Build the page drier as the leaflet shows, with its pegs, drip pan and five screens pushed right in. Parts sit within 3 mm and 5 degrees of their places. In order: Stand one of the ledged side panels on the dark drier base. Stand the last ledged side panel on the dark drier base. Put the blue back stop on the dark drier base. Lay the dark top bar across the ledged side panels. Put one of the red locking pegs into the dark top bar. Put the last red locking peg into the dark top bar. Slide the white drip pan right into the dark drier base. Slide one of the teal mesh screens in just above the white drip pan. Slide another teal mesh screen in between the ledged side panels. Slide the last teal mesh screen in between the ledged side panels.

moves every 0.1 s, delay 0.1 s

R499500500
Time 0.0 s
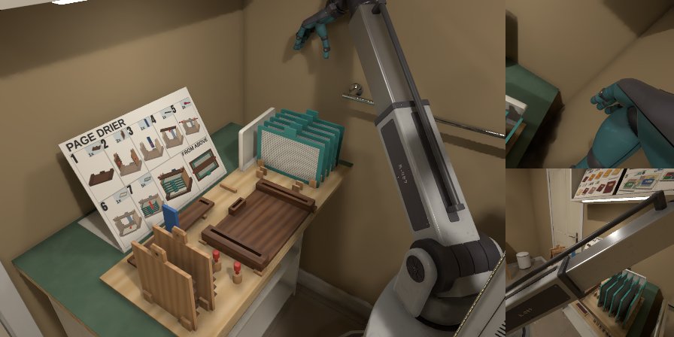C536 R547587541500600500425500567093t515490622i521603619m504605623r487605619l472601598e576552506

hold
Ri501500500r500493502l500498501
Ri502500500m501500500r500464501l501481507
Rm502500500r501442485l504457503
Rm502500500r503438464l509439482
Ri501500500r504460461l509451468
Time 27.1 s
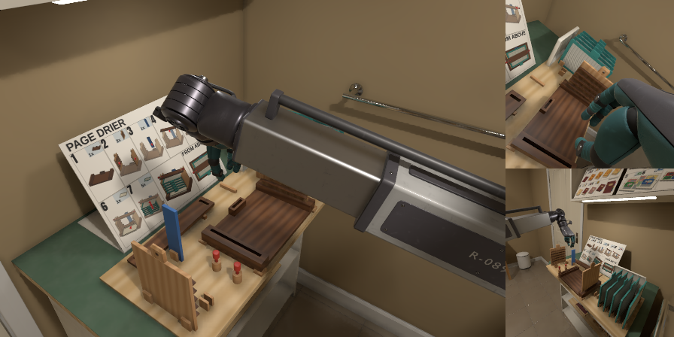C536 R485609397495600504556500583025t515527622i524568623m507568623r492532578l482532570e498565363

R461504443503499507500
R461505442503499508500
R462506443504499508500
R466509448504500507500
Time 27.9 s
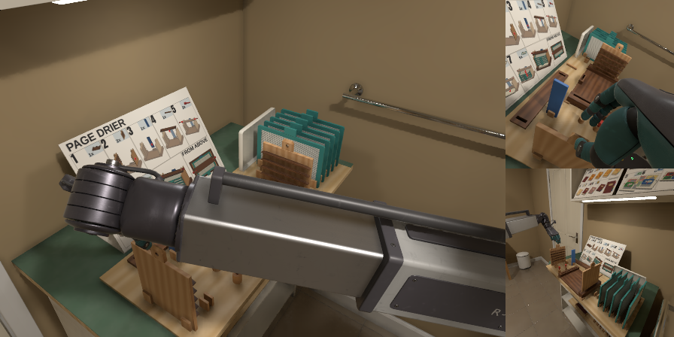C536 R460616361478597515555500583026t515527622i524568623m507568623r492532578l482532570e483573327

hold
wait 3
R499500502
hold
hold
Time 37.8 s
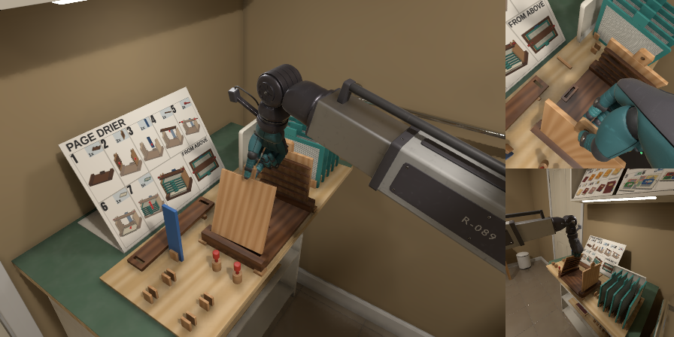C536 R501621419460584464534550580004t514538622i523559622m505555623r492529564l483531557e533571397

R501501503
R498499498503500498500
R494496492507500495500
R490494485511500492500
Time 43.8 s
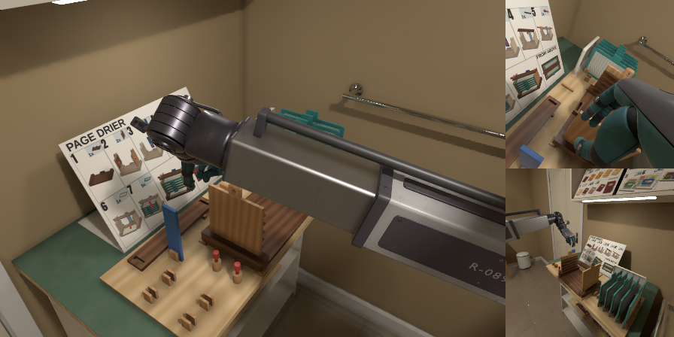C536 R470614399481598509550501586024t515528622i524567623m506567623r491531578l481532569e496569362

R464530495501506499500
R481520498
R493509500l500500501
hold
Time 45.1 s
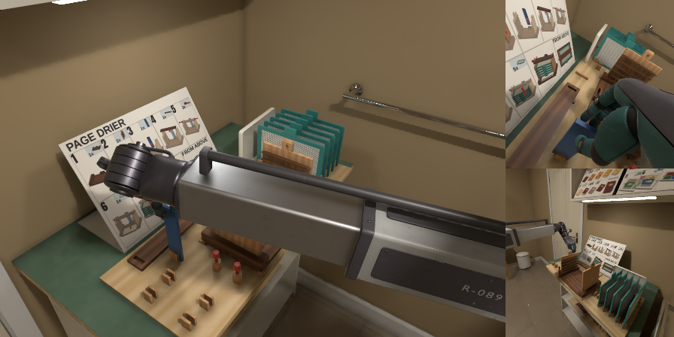C536 R458632397483598512556500583016t515532622i524564623m506563623r491531579l481532570e478586359

Rt500504500m500495500
Rt500504500i500497500m500495500
Rt500505500m500495500
Rt500500499m500500499
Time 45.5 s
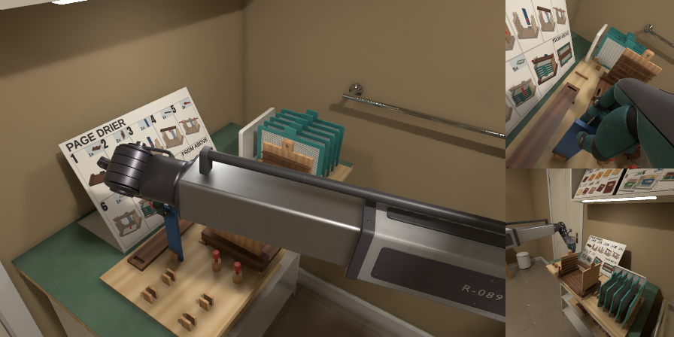C536 R458631397483598512556500583006t515537623i524559622m506558623r491531579l481532570e478585359

Ri500498499m500500499
Ri500496499
Ri500497499
Ri500502501
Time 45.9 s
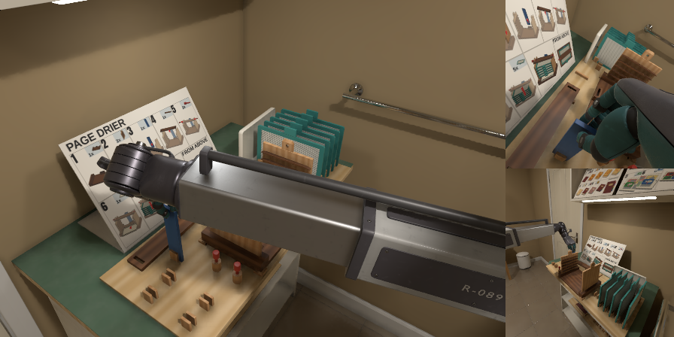C536 R458631397483598512556500583006t515536622i524557622m506558623r491531579l481532570e478585359

Rt500504499i500506501m500498499r500500499
Rt501509497i499503500m500496498r500499497l501500498
Rt501514495i499497499m500493497r500499496l502499496
Rr500499496
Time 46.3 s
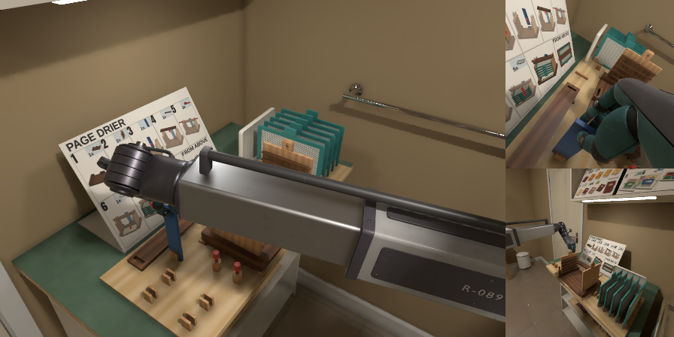C536 R458631397483598512556500583006t515538621i523560622m506558623r491531577l482532569e478585359

Rt501511496m499492497r500499496l502500496
R501498501r500499496l502500496
R501487501r500499496
R501475502500499500500r500499496l501499496
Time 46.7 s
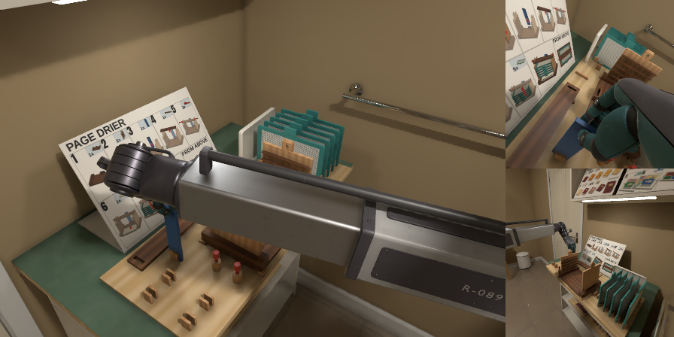C536 R458631397483598512556500583004t515539621i523559622m506557623r491530573l484531564e478584359

R502472506499491501500r500499496l500499496
R505476512499482502500
R511481522499472503500r500499496l500500497
R515486531500466504500i499496499r500499496
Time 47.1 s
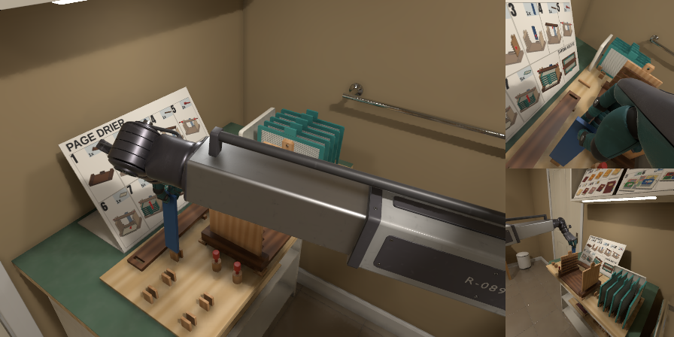C536 R459620400480598508540501592004t516539621i523559622m506557623r492528569l484530559e488575364

R517489536503462505500
R519492537506461505500t500510496r500500497l500501499
R523495535509462505500
R528497532511463505500
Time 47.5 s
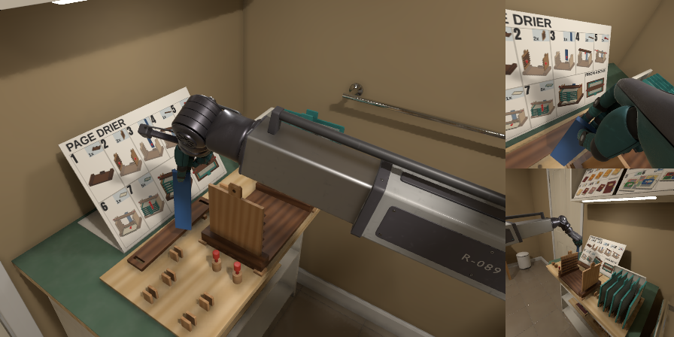C536 R464617412474597500494499600004t516539621i523559622m506556623r492528567l483531557e505574374

R537499527514464505500i500496499r500501498
R546501521517466504500
R554504514521468503500
R557507509523471503500
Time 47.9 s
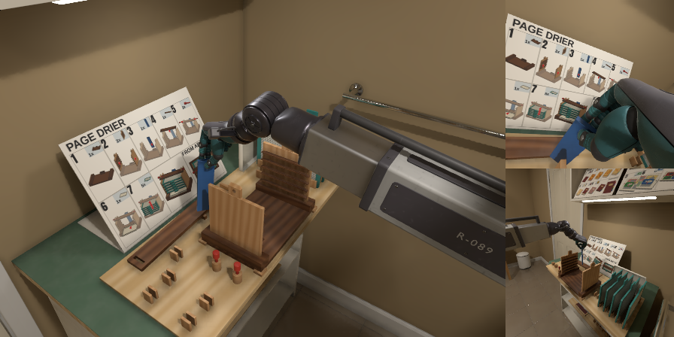C536 R479616423469595503446479582004t516539621i523559622m506556623r492528565l483531556e532579386

R548509505523477503500
R535511503520483502500
R519513502513490501500
R507514502505495500500
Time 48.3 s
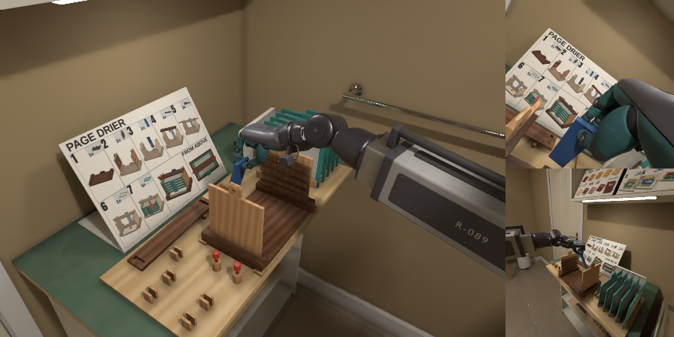C536 R498619426461590521425456549004t516539621i523559622m506556623r492529565l483531556e557589387

R501510501
hold
hold
Rt499510496r500500498
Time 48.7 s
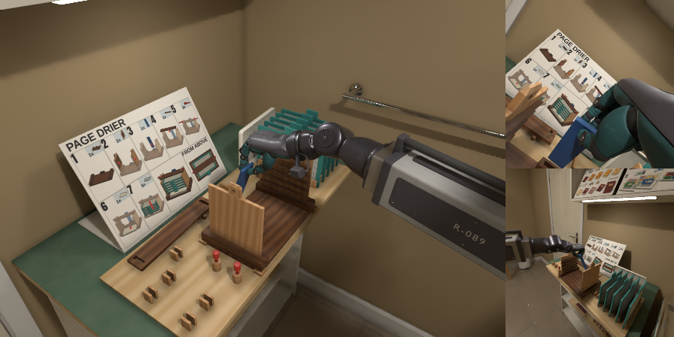C536 R500623426460589523423454543004t516539621i523559622m506556623r492529565l483531556e560592387

hold
R500501501
R500503501
R501504502
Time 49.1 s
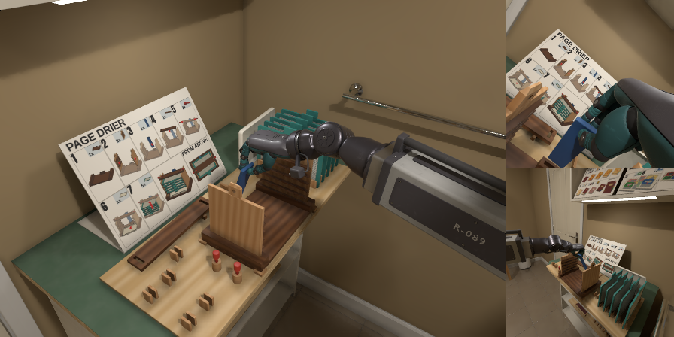C536 R500623426460589523423454544004t516539621i523559622m506557623r492528565l483532556e560593387

R502505502500501499500
R503505502
R502504502
R500504503499500500500
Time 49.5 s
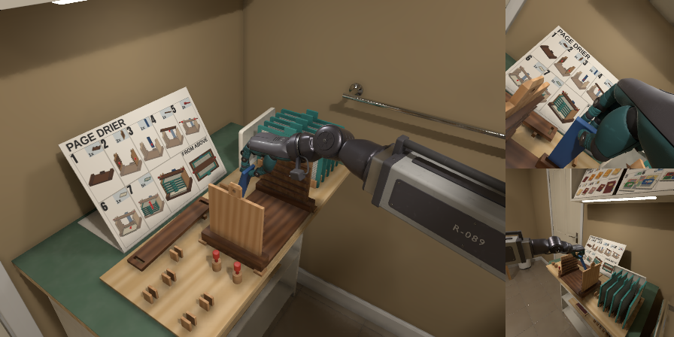C536 R501625426461589524423455544004t516539621i523559622m506557623r492528565l483532556e560594387

R498504503499500499500
R498503502
Rt498509497
hold
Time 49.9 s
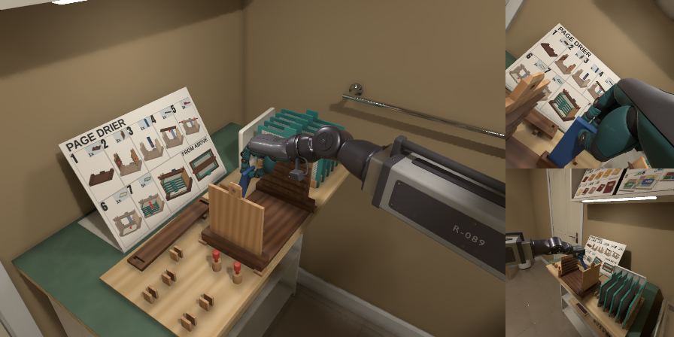C536 R500626427462590523422456545003t516539621i523559622m506557623r492528565l483532556e560594388

hold
R499501501
R500500501
R501501500
R502502499
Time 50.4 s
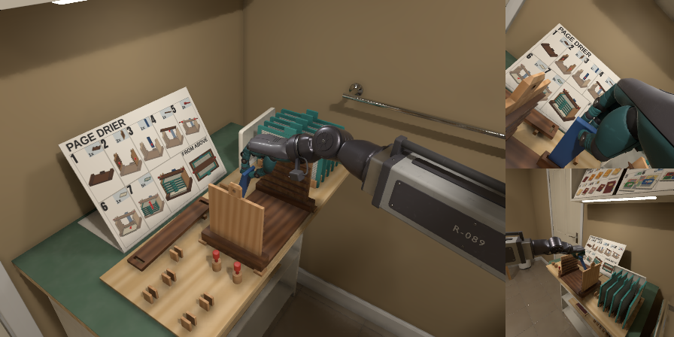C536 R501626427462590523422456545004t515539621i523559622m506557623r492528565l483532556e560594388

R503502499
R502502500499500500500
R497500503497499497500
R491498506496499493500
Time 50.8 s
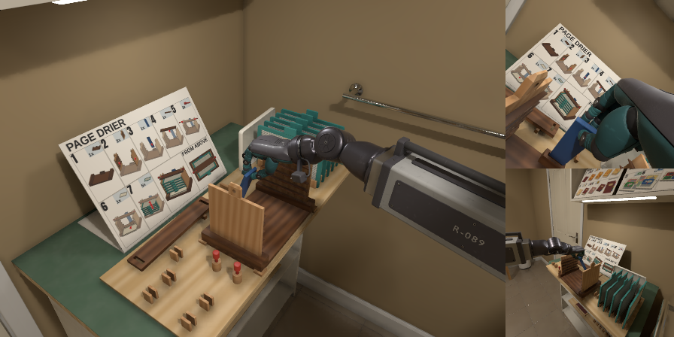C536 R502626426462590523422456545004t515539621i523559622m506557623r492528565l483532556e561594387

R486497509494498489500
R484497511492497487500
R481497513491497485500
R480498513491497484500
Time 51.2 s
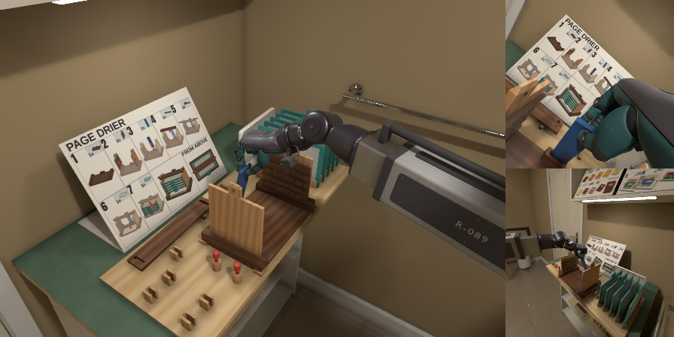C536 R497625429476596513415473546004t514539622i523559622m506556623r492528565l483532556e549585397

R481498512491498485500t501510496
R484500511492498487500
R488501508494498490500
R491502506496499493500
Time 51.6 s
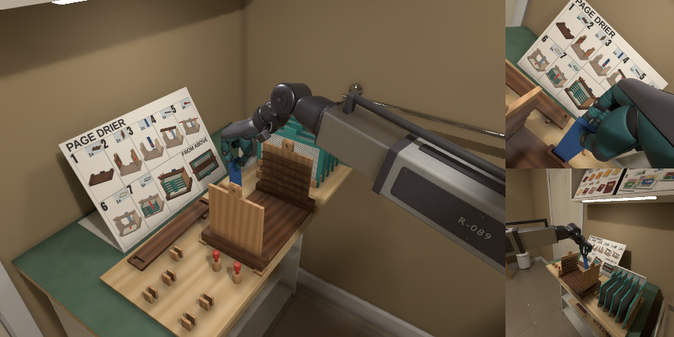C536 R490624433496600501411496545004t514539621i523559622m506556622r492528565l483532556e535578407

hold
hold
R500502500500499500500
hold
